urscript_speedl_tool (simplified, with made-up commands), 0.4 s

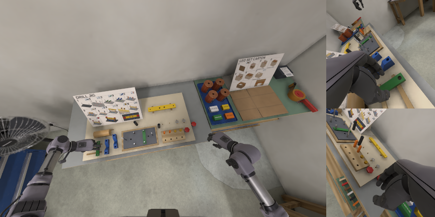R 320 740 90, 0 100 0, -57 0 82, 22, tips 15 29 124, 22 66 126, 5 65 125, -11 40 66, -27 38 60. L -505 856 58, 0 100 0, -99 0 -17, 36, tips 15 -21 124, 23 -72 125, 5 -72 125, -11 -40 66, -27 -38 60. Base. Head 0 66. Camera 928, 0 91 41, 100 0 0

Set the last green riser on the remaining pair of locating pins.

right: speedl(in_tool([0.000, 0.000, 0.000, 0.00, 0.00, 0.00]), a=5)
right: rq_move(198)
right: set_thumb([0.000, 0.000, 0.000])
right: set_index([0.000, 0.000, 0.000])
right: set_middle([0.000, 0.000, 0.000])
right: set_ring([0.000, 0.000, 0.000])
right: set_little([0.000, 0.000, 0.000])
left: speedl(in_tool([0.000, -0.004, 0.076, 0.00, 0.00, 0.00]), a=5)
left: rq_move(183)
left: set_thumb([0.000, -0.014, 0.000])
left: set_index([-0.001, 0.008, 0.000])
left: set_middle([0.000, 0.010, 0.000])
left: set_ring([0.000, 0.000, 0.000])
left: set_little([0.000, 0.000, 0.000])
set_base([0.000, 0.000, 0.000])
set_head([0.00, 0.00])
